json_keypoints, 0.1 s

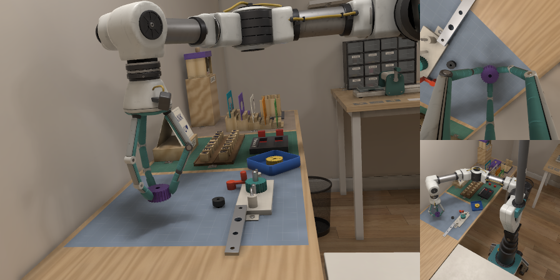R 607 194 70, 3 2 -100, 98 21 4, 37, tips 0 -25 199, 21 12 199, -22 13 199. Camera 339 812 311, 24 -94 -23, -97 -22 -12
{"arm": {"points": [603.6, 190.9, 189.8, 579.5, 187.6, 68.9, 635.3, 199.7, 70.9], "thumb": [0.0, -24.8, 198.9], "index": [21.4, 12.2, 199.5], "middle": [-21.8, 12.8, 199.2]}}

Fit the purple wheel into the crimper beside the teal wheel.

{"arm": {"points": [548.4, 163.8, 201.9, 531.4, 162.0, 81.3, 572.4, 170.9, 82.7], "thumb": [0.0, -15.0, 196.5], "index": [8.0, 4.7, 195.7], "middle": [-8.6, 4.9, 195.4]}}
